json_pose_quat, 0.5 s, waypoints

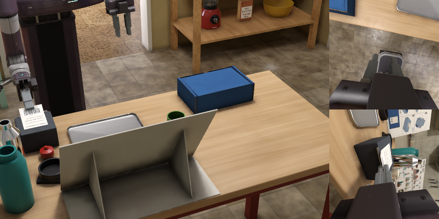R 552 -195 87, 94 0 -34, 34 0 94, 0. L 431 187 243, 18 0 -98, 0 -100 0, 30. Base. Camera 2023 -286 963, -78 31 -54, 38 93 -2
{"right": {"position": [0.552, -0.195, 0.087], "rotation": [0.405, 0.581, 0.578, 0.407], "gripper": 0.000}, "left": {"position": [0.431, 0.187, 0.243], "rotation": [0.000, 0.996, -0.001, 0.091], "gripper": 0.030}, "base": [0.000, 0.000, 0.000]}

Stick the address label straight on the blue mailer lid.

{"right": {"position": [0.551, -0.195, 0.109], "rotation": [0.404, 0.581, 0.578, 0.406]}}
